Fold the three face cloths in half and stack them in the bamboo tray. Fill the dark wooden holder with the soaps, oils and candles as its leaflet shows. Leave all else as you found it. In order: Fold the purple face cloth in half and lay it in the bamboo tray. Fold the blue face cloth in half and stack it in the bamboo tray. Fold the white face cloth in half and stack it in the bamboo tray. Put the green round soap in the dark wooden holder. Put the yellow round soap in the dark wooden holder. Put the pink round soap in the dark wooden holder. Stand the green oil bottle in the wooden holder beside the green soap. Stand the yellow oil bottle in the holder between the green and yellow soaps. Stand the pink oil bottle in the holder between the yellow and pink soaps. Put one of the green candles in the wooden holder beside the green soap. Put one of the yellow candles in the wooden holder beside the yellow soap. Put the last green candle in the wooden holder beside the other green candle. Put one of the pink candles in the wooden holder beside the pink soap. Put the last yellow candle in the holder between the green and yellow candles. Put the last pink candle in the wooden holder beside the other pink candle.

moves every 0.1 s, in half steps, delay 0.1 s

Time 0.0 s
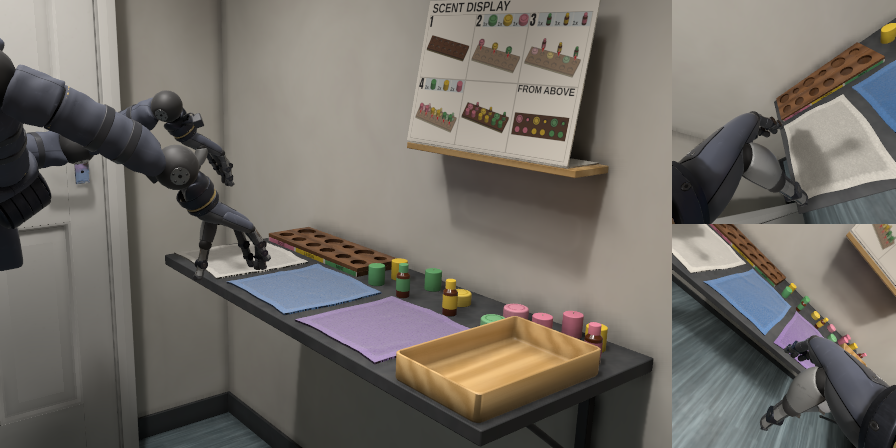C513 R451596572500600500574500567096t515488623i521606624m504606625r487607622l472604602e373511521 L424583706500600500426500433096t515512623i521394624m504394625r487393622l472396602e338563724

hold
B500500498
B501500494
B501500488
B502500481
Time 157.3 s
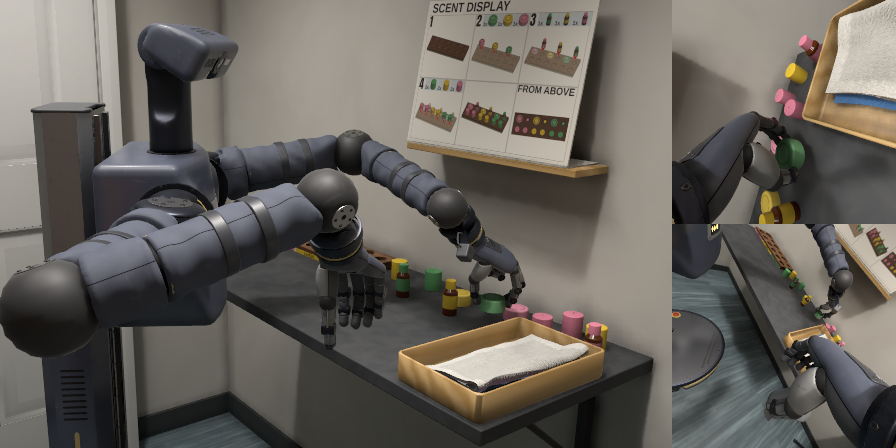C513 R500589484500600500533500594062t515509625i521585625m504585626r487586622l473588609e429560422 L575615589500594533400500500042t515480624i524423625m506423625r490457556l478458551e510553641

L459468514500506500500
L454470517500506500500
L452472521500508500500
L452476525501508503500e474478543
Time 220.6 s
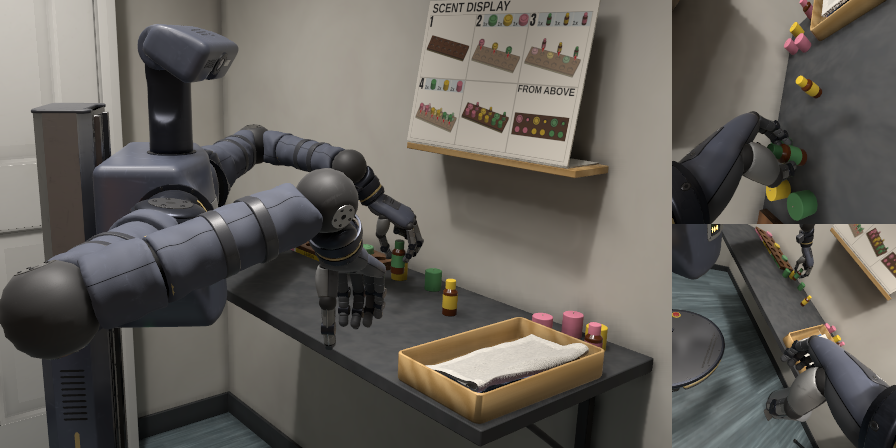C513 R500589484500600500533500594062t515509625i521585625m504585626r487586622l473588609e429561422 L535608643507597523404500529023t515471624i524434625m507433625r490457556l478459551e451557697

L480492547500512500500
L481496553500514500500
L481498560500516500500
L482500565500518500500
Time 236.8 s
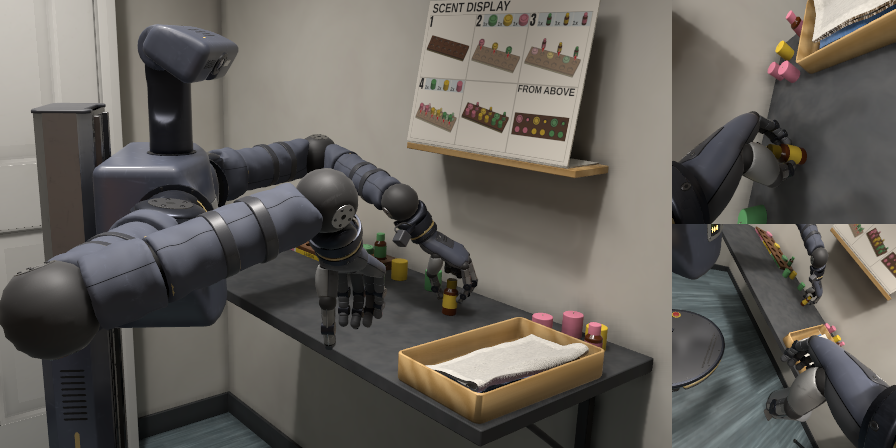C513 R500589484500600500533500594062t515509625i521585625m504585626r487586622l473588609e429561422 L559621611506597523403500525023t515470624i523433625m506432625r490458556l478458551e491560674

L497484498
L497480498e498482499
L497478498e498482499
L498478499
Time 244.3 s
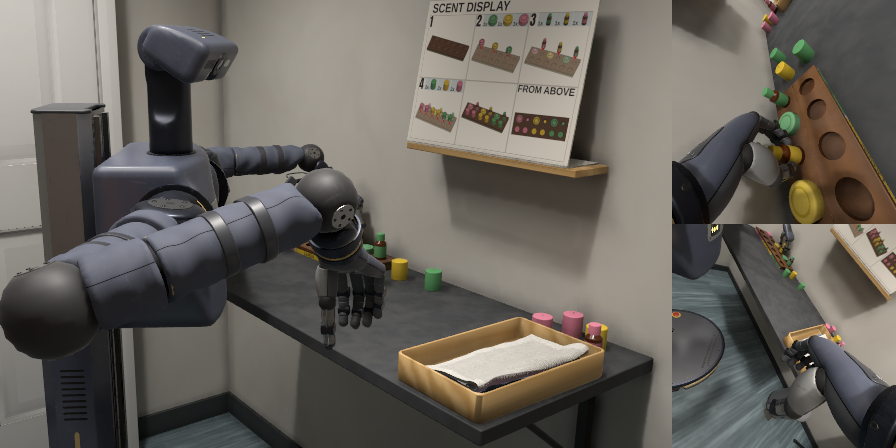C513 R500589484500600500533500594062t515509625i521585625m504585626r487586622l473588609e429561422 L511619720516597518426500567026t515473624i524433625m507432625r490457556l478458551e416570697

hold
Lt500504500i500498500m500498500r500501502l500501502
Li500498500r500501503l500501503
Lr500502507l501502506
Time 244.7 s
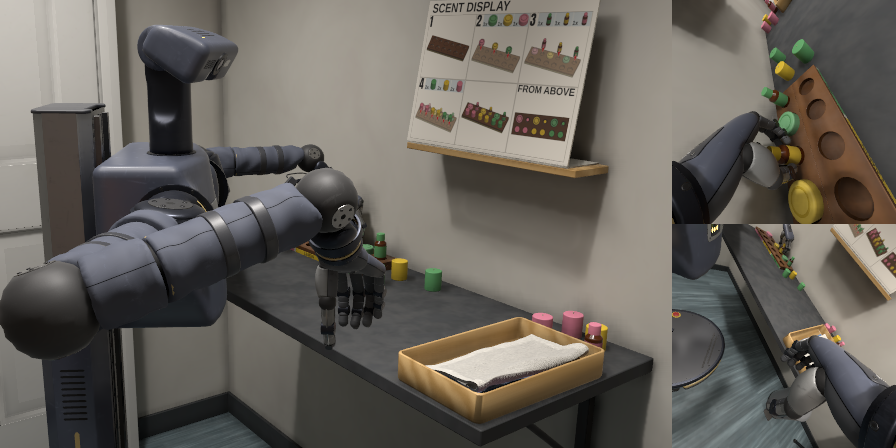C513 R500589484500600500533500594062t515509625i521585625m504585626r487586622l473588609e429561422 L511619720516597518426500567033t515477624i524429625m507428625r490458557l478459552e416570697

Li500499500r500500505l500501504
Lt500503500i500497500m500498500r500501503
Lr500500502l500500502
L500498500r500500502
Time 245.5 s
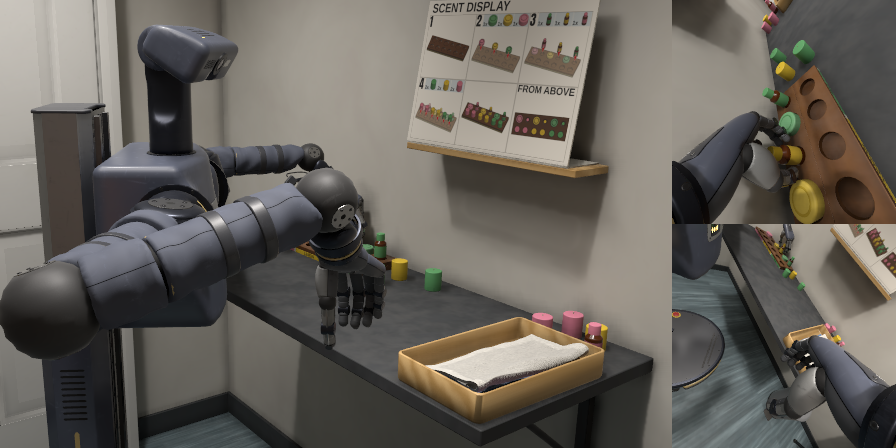C513 R500589484500600500533500594062t515509625i521585625m504585626r487586622l473588609e429561422 L510617720516597518426500567040t515481624i524426625m507426625r490459565l479460558e416570697

L498478499l500501501
L498474499i500499500
L498474499
L497474498t500501500m500499500
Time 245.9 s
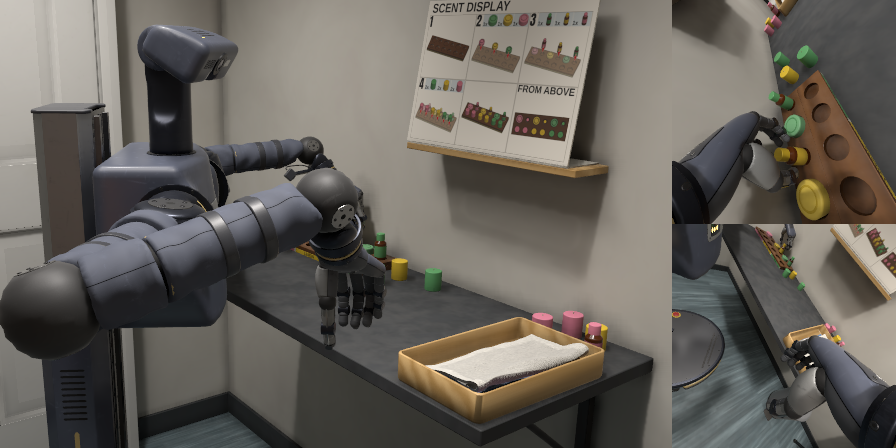C513 R500589484500600500533500594062t515509625i521585625m504585626r487586622l473588609e429561422 L510612720516597518426500567041t515481624i524425625m507425625r490459566l478461559e416570697

L495474497
L495474497i500499500
L494474494
L494476494t500501500m500499500
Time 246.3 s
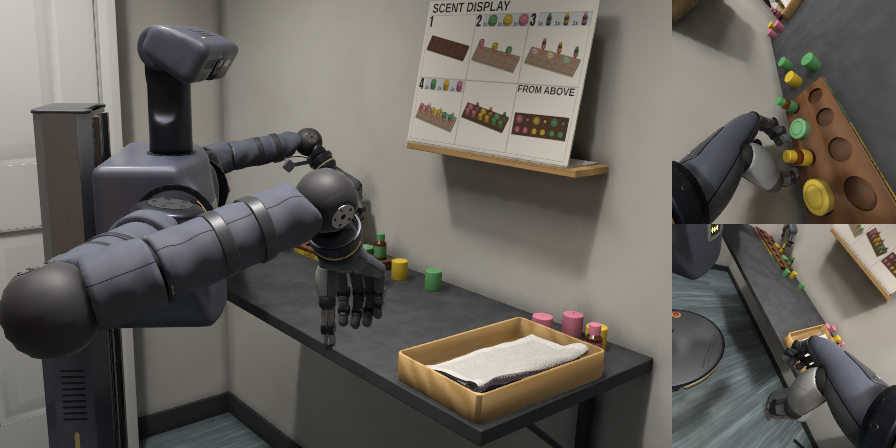C513 R500589484500600500533500594062t515509625i521585625m504585626r487586622l473588609e429561422 L509607719516597518426500567043t515482624i524424625m507424625r490459566l478461559e415570697

L493480496e498506499
L495486497e498508499
hold
hold
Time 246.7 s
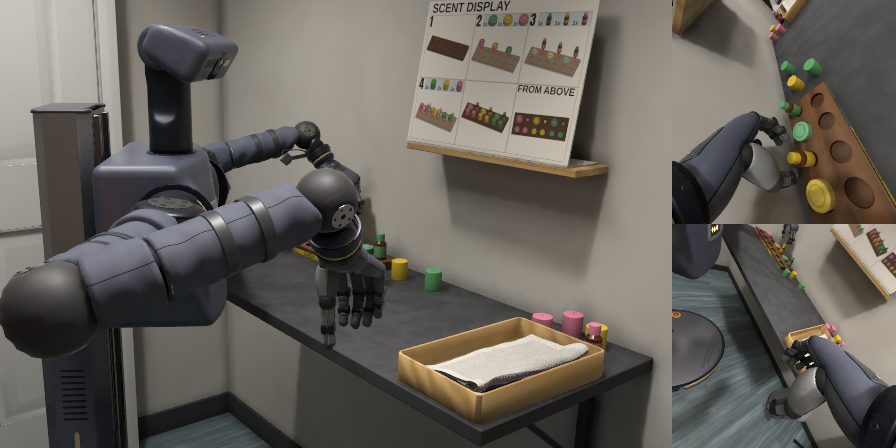C513 R500589484500600500533500594062t515509625i521585625m504585626r487586622l473588609e429561422 L508604718516597518426500567044t515483624i524424625m507424625r490459566l478461559e414571697

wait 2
L503500485
L506498470i500499500
L506496458500498500500
L506496448t500501500m500499500
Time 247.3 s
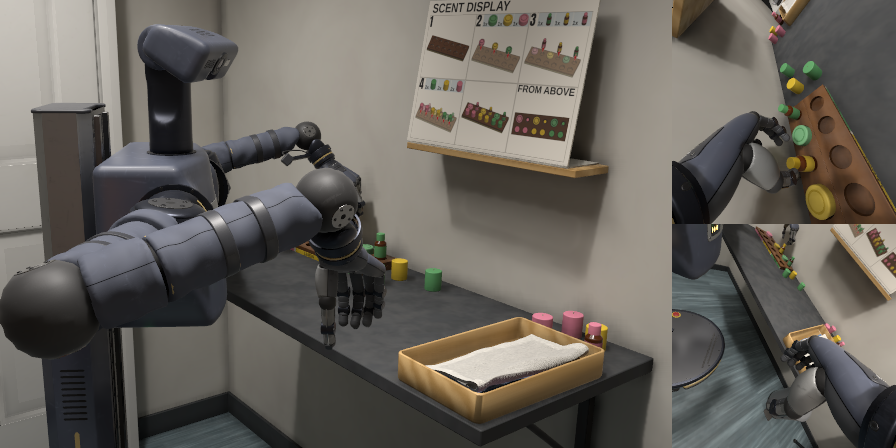C513 R500589484500600500533500594062t515509625i521585625m504585626r487586622l473588609e429561422 L509603714516597518426500567044t515483624i524424625m507423625r490459566l478461559e413571697

L508496442498498499500
L510496439498498499500i500499500
L510496435500498500500
L513496431500498500500t500501500
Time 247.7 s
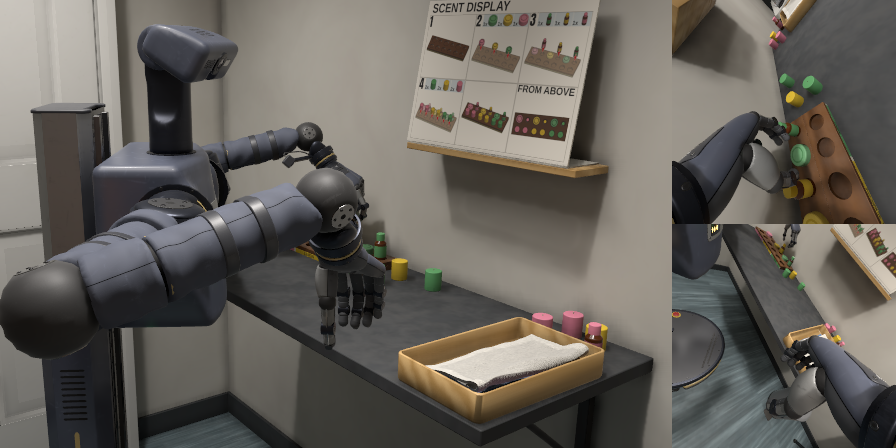C513 R500589484500600500533500594062t515509625i521585625m504585626r487586622l473588609e429561422 L510603703516597518425500566046t515483624i524423625m507423625r490459566l478461559e411571696

L514496430500496500500e504504501
L518496430m499499500
L522498432498498499500
L524498436498498499500
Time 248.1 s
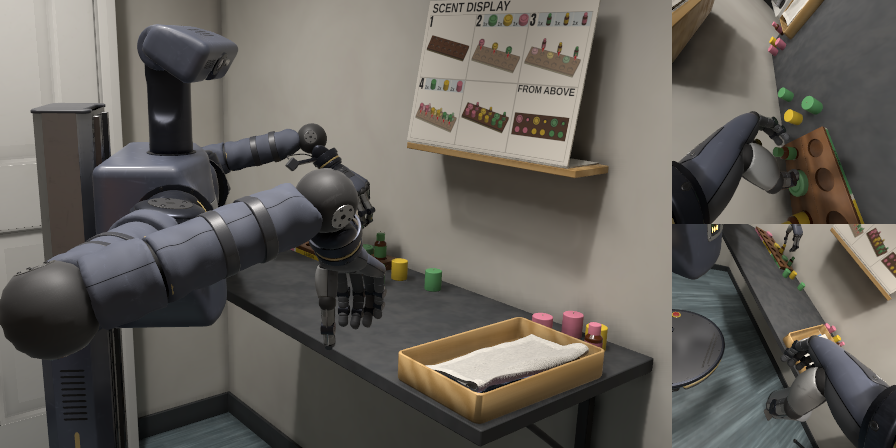C513 R500589484500600500533500594062t515509625i521585625m504585626r487586622l473588609e429561422 L514602686516597519423500564047t515484624i524422625m506422625r490459566l478461559e413571697

L528498437500496500500
L532500435500496500500
L537502431500496500500
L541504429500496500500
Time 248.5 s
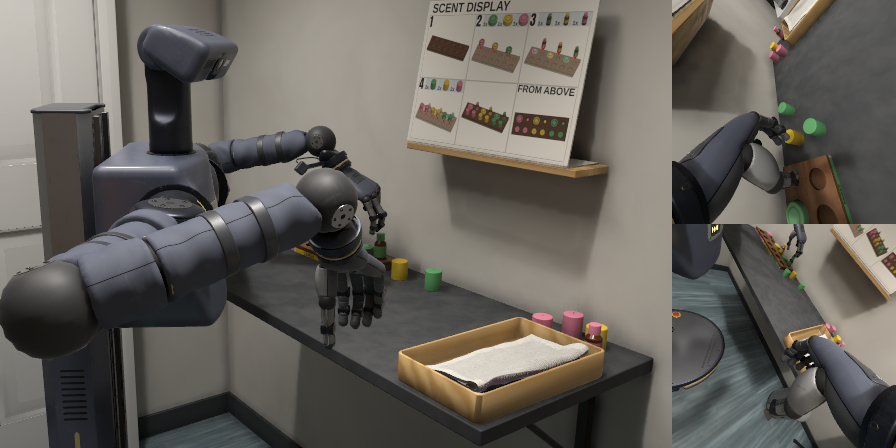C513 R500589484500600500533500594062t515509625i521585625m504585626r487586622l473588609e429561422 L520602672515597519421500562047t515484624i524422625m506422625r490459566l478461559e421567698

L546502425498494499500
L548502422498494499500
L551504421500494500500
L553504422500494500500e589474493
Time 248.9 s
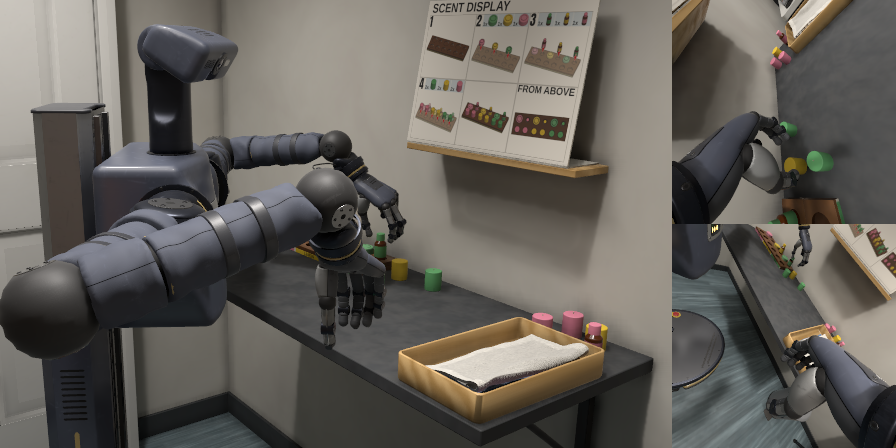C513 R500589484500600500533500594062t515509625i521585625m504585626r487586622l473588609e429561422 L530602655514597520419500558047t515484624i524422625m506422625r490459566l478461559e438563699

L552504424500492500500e587468489
L549502427501492498500
L544502431499494497500
L543504437498496499500
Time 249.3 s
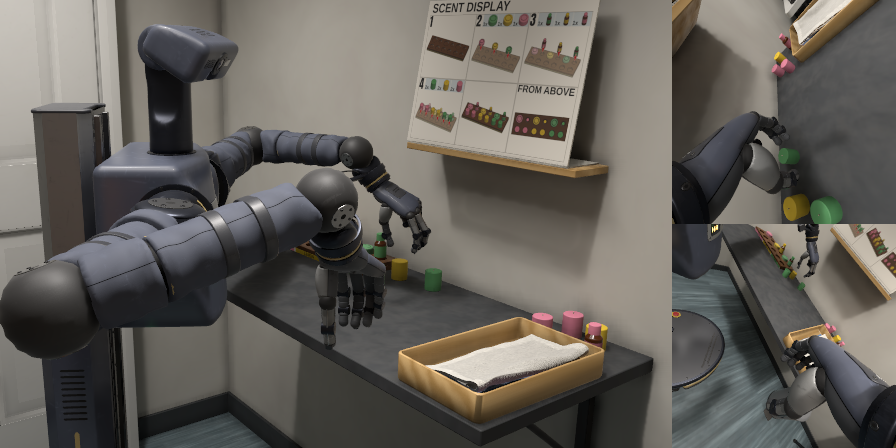C513 R500589484500600500533500594062t515509625i521585625m504585626r487586622l473588609e429561422 L539603640513597521416500554047t515484624i524422625m506422625r490459566l478461559e453558696

L537502445500496500500
L533502452500496500500
L525502464500496500500
L518502474
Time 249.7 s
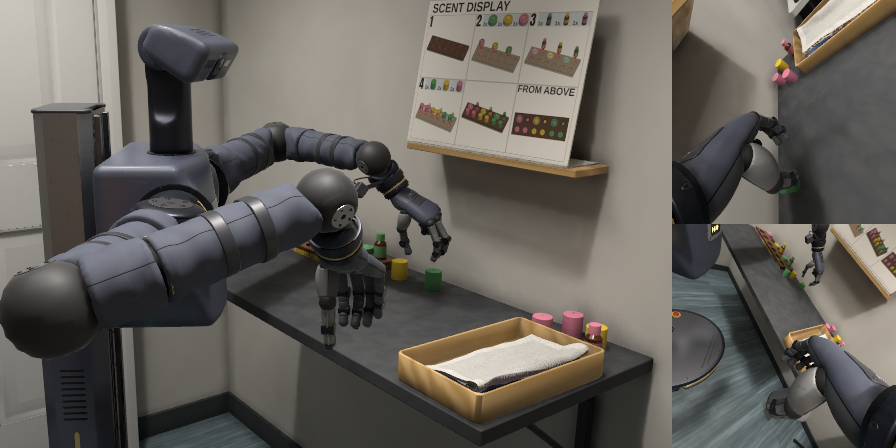C513 R500589484500600500533500594062t515509625i521585625m504585626r487586622l473588609e429561422 L548604626512597521414500551047t515484624i524422625m506422625r490459566l478461559e470554689

L509500487
L502500497
hold
hold
B500500498
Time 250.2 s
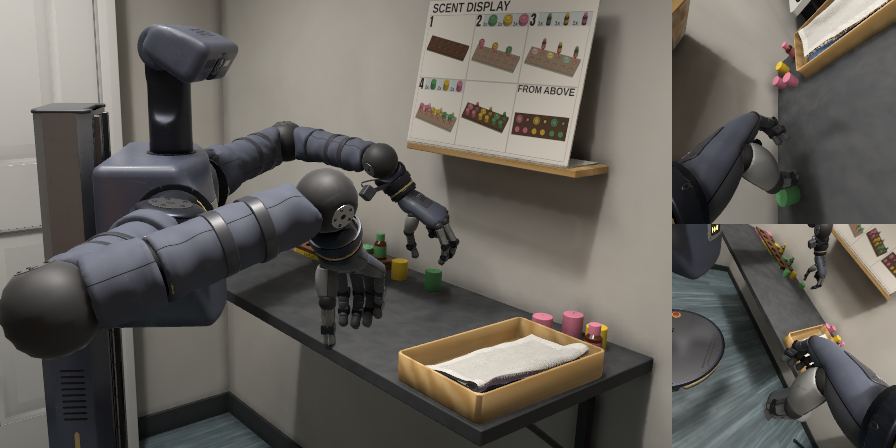C513 R500589484500600500533500594062t515509625i521585625m504585626r487586622l473588609e429561422 L550604624512597521414500550047t515484624i524422625m506422625r490459566l478461559e472554688

B500500488
B500500471
L501500498 B500500456
R498500496 L501498496 B500500449
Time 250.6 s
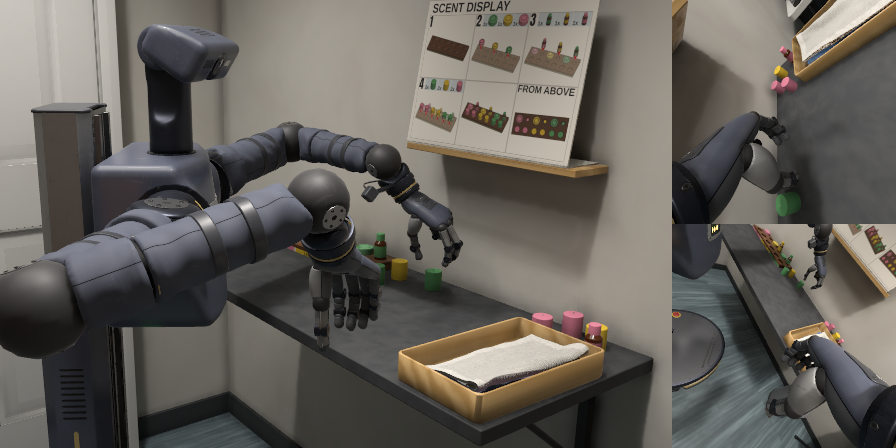C513 R496589479500600500538500592062t515509625i521585625m504585626r487586622l473588609e418561422 L553604617513597520417500555047t515484624i524422625m506422625r490459566l478461559e482554684

B500500452
B500500466
R501500503 B500500485
R502500504 L501502506
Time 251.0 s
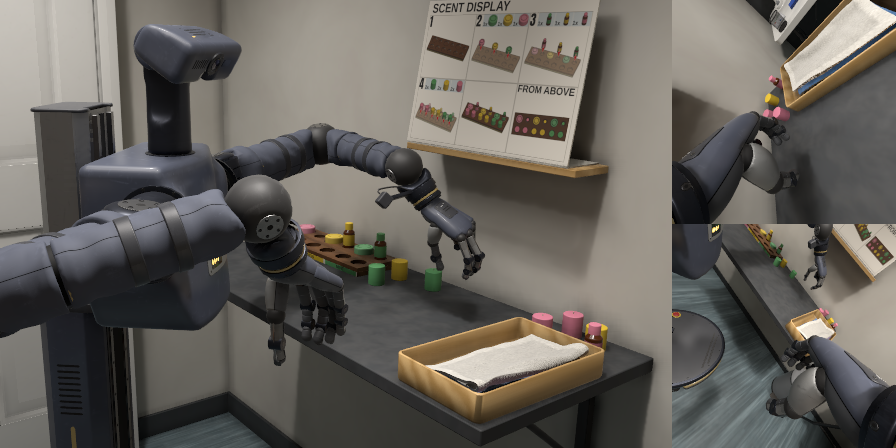C513 R485589470500600500549500587062t515509625i521585625m504585626r487586622l473588609e404561423 L559604599516597519424499565047t515484624i524422625m506422625r490459566l478461559e495554676

hold
L499500502
hold
hold
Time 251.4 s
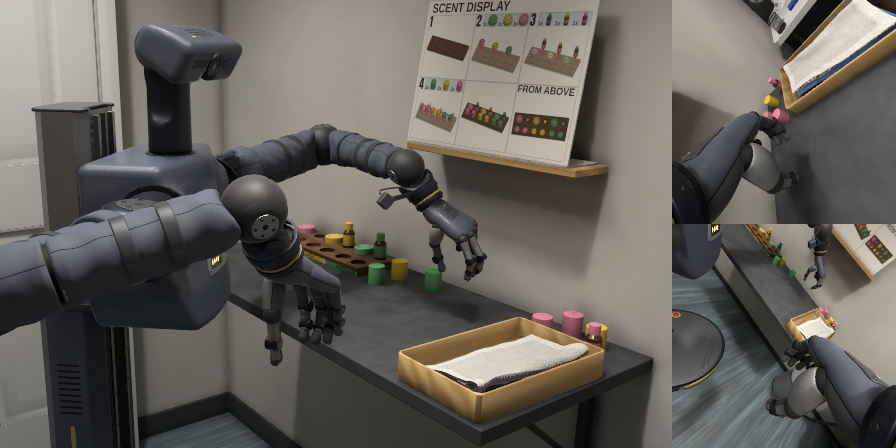C513 R485589470500600500549500587062t515509625i521585625m504585626r487586622l473588609e404561423 L559604600516597519424500565047t515484624i524422625m506422625r490459566l478461559e494554677

hold
hold
L511500491
L523500480
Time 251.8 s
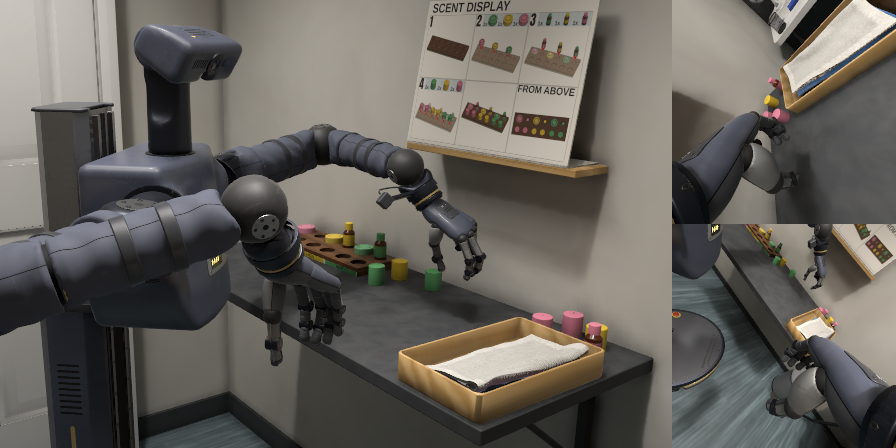C513 R485589470500600500549500587062t515509625i521585625m504585626r487586622l473588609e404561423 L560604599516597519424500565047t515484624i524422625m506422625r490459566l478461559e495554676

L533500472
L540500466
L545500463
L549500460
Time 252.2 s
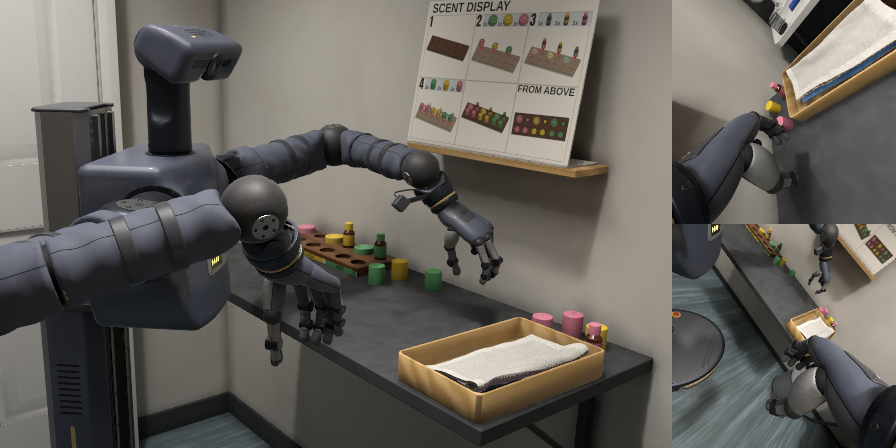C513 R485589470500600500549500587062t515509625i521585625m504585626r487586622l473588609e404561423 L568604592515597519424499565047t515484624i524422625m506422625r490459566l478461559e503553668

L551500457
L555500455e541494446
L556500453e539492442
L557500452
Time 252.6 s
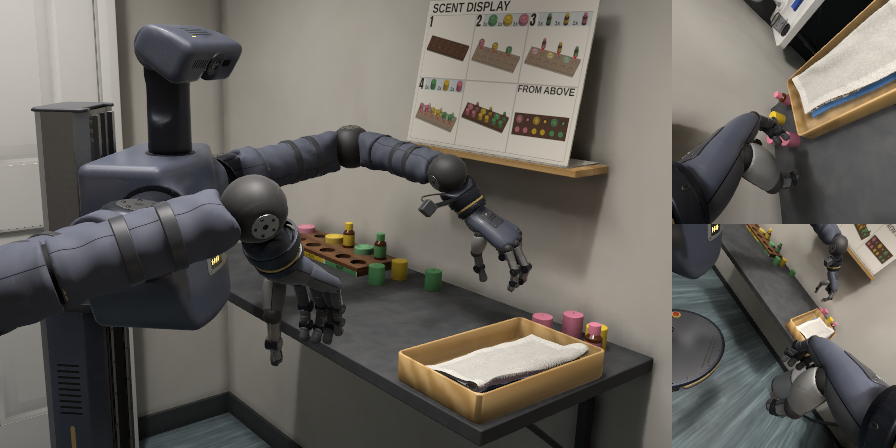C513 R485589470500600500549500587062t515509625i521585625m504585626r487586622l473588609e404561423 L580604582515597519424499565047t515484624i524422625m506422625r490459566l478461559e511552656

L556500453
L553500454499498497500
L549502456
L548500458
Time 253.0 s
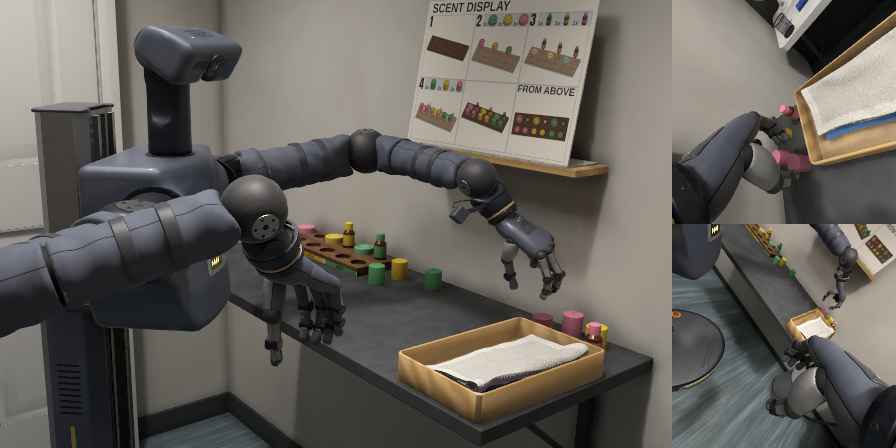C513 R485589470500600500549500587062t515509625i521585625m504585626r487586622l473588609e404561423 L592605571515597519424500564047t515484624i524422625m506422625r490459566l478461559e518554643

L543500461
L536502464
L531502468
L529502471e511500455
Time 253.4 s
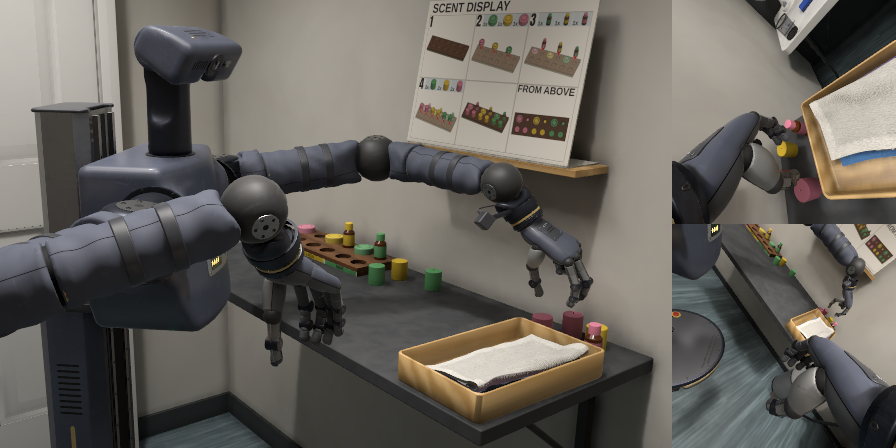C513 R485589470500600500549500587062t515509625i521585625m504585626r487586622l473588609e404561423 L600605563515597519424500564047t515484624i524422625m506422625r490459566l478461559e522555631

L529506471
L529506471
L527508470
L526508472
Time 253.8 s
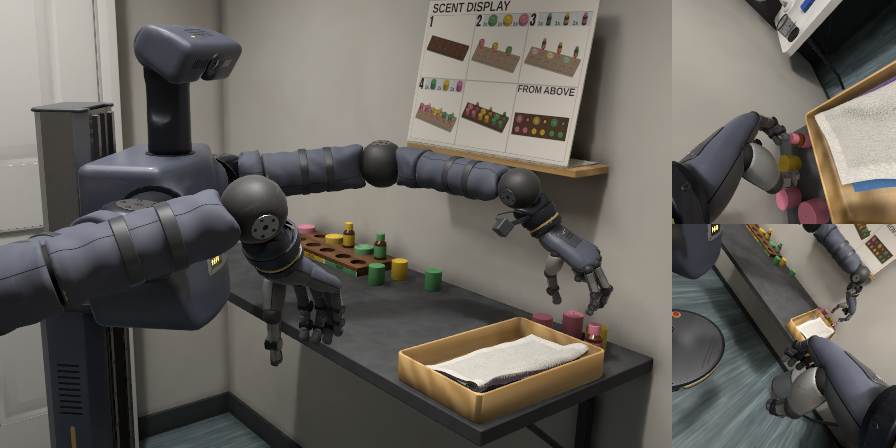C513 R485589470500600500549500587062t515509625i521585625m504585626r487586622l473588609e404561423 L606606557515597519424500564047t515484624i524422625m506422625r490459566l478461559e524556623

L523510477
L520510482
L513508487
L507510493
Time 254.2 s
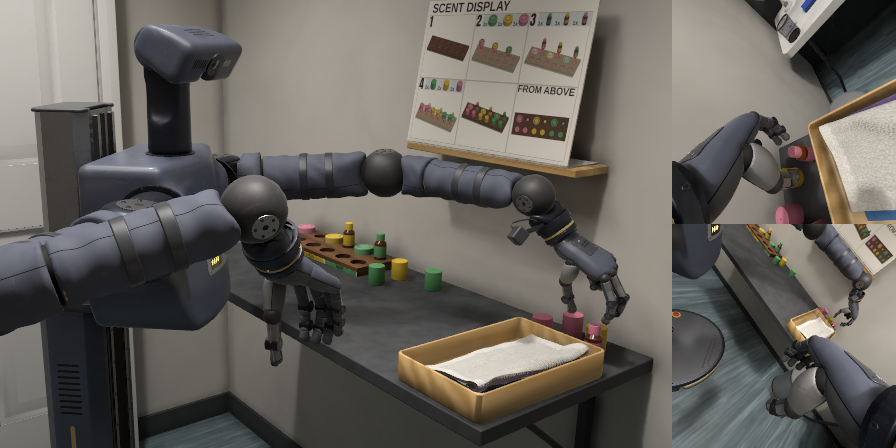C513 R485589470500600500549500587062t515509625i521585625m504585626r487586622l473588609e404561423 L610608552516597519424500564047t515484624i524422625m506422625r490459566l478461559e525560611

L504514498
L503516499
L502518501
L502520501
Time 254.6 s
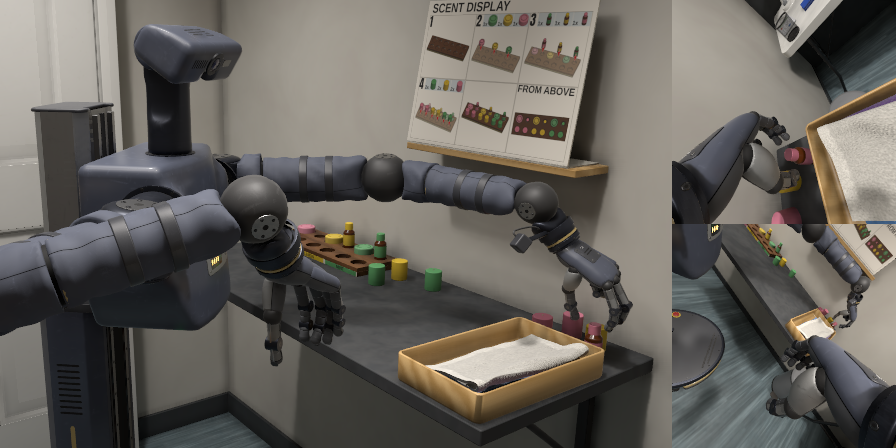C513 R485589470500600500549500587062t515509625i521585625m504585626r487586622l473588609e404561423 L611612552516597519424500564047t515484624i524422625m506422625r490459566l478461559e525562610

L502522501
L502524501
L501524503
L502522501
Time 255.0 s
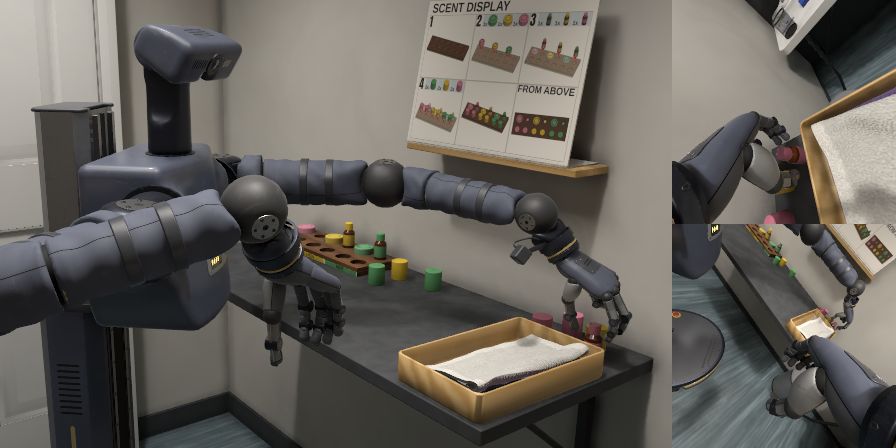C513 R485589470500600500549500587062t515509625i521585625m504585626r487586622l473588609e404561423 L611616552516597519424500564047t515484624i524422625m506422625r490459566l478461559e525564610

L502522501
L500520500
L500514500
L500508500
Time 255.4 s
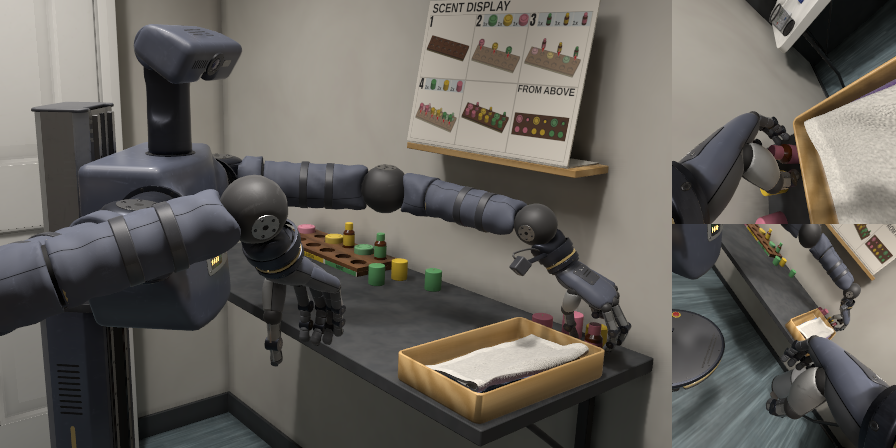C513 R485589470500600500549500587062t515509625i521585625m504585626r487586622l473588609e404561423 L612621552516597519424500564047t515484624i524422625m506422625r490459566l478461559e525567610

L500504500
L500502500
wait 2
Lt500496500i500504500m500504500
Lt501496500i500501500m500501500
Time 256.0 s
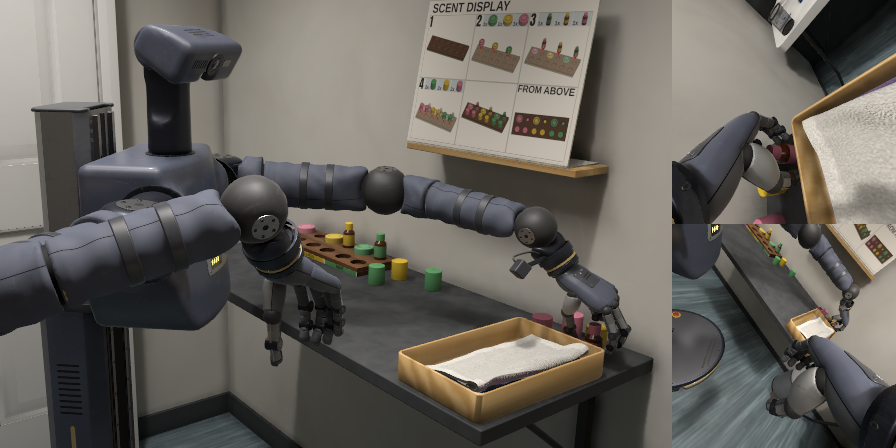C513 R485589470500600500549500587062t515509625i521585625m504585626r487586622l473588609e404561423 L612622552516597519424500564047t515484624i524422625m506422625r490459566l478461559e525567609

Lt501492499i500503500m500503499r500500498l501500498
Lt500499500i500500501m501500500r500501500l501500500
Lt500495500i500503500m500503500r500500499
Lt500502501i500501500m500502501r500500501
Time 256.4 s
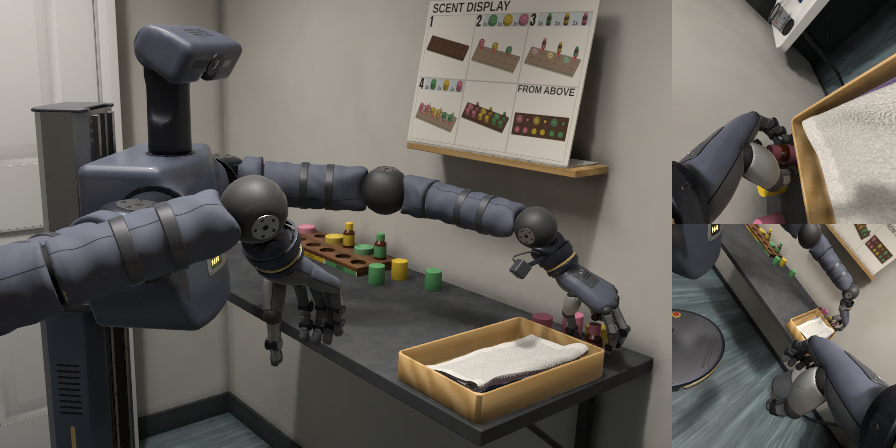C513 R485589470500600500549500587062t515509625i521585625m504585626r487586622l473588609e404561423 L612622552516597519424500564039t515479624i524425626m506425625r490460566l479461559e525567609

Lt500497500i500502500m500501500
Lt500499500i500503500m500502500
Lt500498500i500501500m500501500
Lt500493499i500503500m500504500r500500498l500500499
Lt500501500i500501500m500499500r500501500l500500501
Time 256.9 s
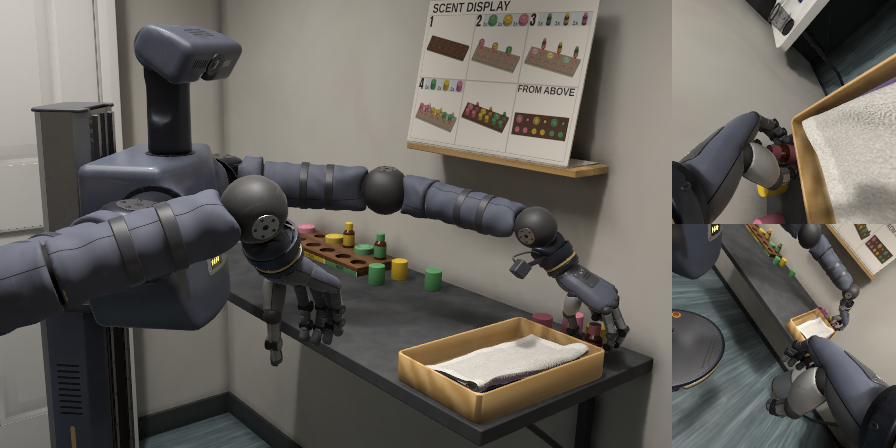C513 R485589470500600500549500587062t515509625i521585625m504585626r487586622l473588609e404561423 L612622552516597519424500564034t515476624i524428625m506427625r490460566l479461559e525567609

Lt500495499i500504499m500502499r500500499l500500499
Lt500500501i500503500m500503500r500500501l500500501
Lt500499500i500501500m500501500
Lt500495499i500502500m500502500r500500499l500500499
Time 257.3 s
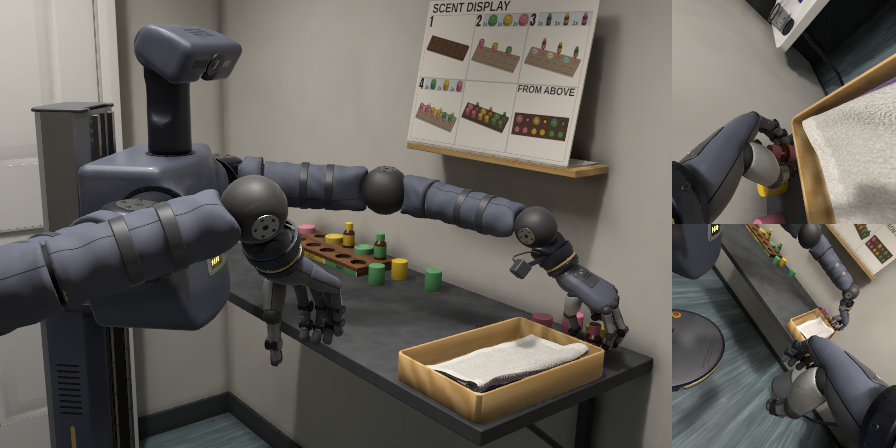C513 R485589470500600500549500587062t515509625i521585625m504585626r487586622l473588609e404561423 L612622552516597519424500564028t515473624i524431625m506430625r490460566l479461559e525567609

Lt501490497i499505499m500504499r500500497l501500497
Lt501487497i499507499m500507499
Lt501491498i499506499m500505499r500500497l501499497
Lm500505499r500500497
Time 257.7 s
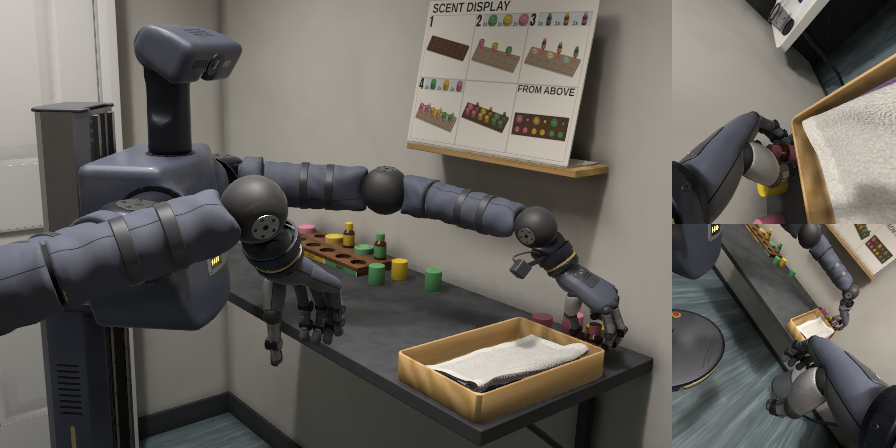C513 R485589470500600500549500587062t515509625i521585625m504585626r487586622l473588609e404561423 L612622552516597519424500564024t515470623i523432625m506431625r490460563l479461557e525567609

Lt500491498i499506499l500500498
Lt500489497i499507498m500506498r500500497l500500498
Ll500500498
Lt501488497r500499497l500499498
